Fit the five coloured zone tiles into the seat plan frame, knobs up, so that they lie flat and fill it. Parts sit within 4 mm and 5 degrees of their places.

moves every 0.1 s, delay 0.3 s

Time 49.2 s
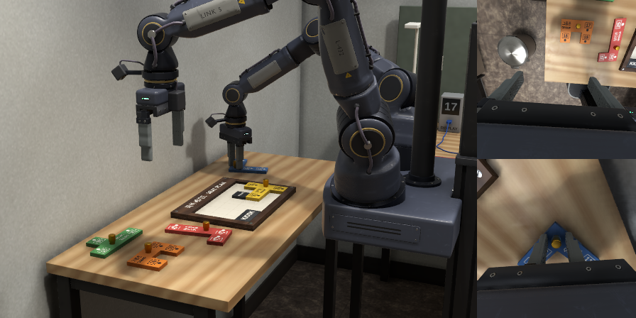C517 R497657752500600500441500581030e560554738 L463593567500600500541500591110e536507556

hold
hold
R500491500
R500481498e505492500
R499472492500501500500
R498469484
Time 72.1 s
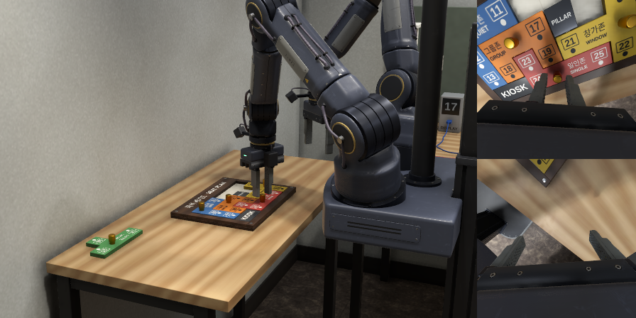C517 R557631712500600500461500592110e602509712 L515649667500600500579500561030e518527623

L448499461500480500500
L445499459500479500500
L446499460500480501500
L445500459500479501500
L445500460500479500500
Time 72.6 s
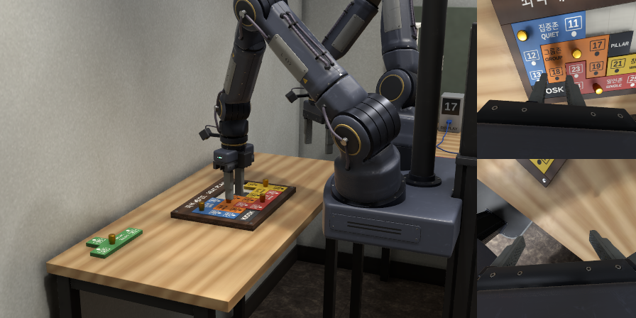C517 R557631712500600500461500592110e602509712 L494647652501600500558500582030e512525611

L444500459500479500500
L444499458500479501500
L445499458500479501500
L445500460500479500500
L446501461500480500500
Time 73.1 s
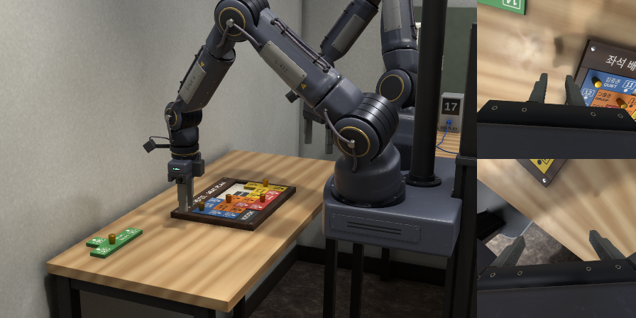C517 R557631712500600500461500592110e602509712 L465647631500600500523500597030e502528597

L448501461500480501500
L453501465500481501500
L463502473500485501500
L477502483500490500500
L489501491500495500500
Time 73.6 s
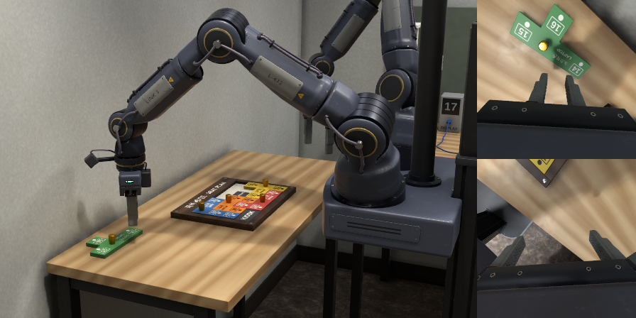C517 R556631712500600500461500592110e602509712 L436648610500600500485500599030e493538588

L497499497500498501500
hold
hold
hold
hold
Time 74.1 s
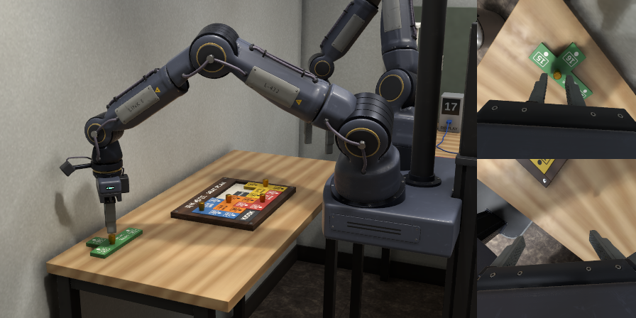C517 R556631712500600500461500592110e602509712 L427649604500600500472500596030e489545585

hold
L501499501
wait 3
L501509500
L500517501
L500520500
